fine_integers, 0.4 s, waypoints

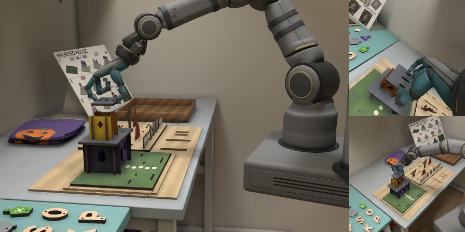R 528 214 195, -9 18 -98, 96 28 -3, 32, tips 13 8 93, 13 69 92, 5 38 53. Base. Camera -94 1107 415, 42 -88 -23, -90 -43 -1
52754,21351,19512,-17784,-23606,-1411,3227,1334,846,9300,1292,6906,9227,537,3760,5336,0,0,0

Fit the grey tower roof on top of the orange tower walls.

53167,22630,17831,-17689,-23493,-1591,1736,1390,2543,8911,1512,5306,8730,535,3762,5327,-2,-5,1
